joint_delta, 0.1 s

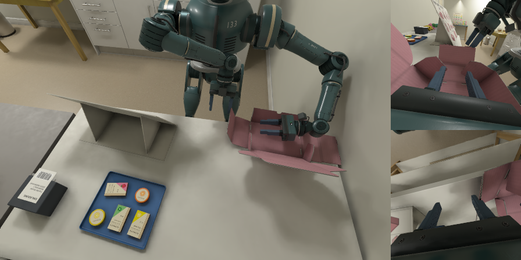R joints 111 -5 -111 117 -104 76 -54, 336 58 83, 45 -2 -89, 3 100 -1, 72. L joints 38 71 -59 89 158 -73 65, 400 252 75, -3 -98 -20, -99 6 -14, 48. Torso joints 330. Base. Camera 891 45 738, -54 -10 -83, -16 99 -1

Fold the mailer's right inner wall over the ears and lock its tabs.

R497496497497497498495501 B500500500
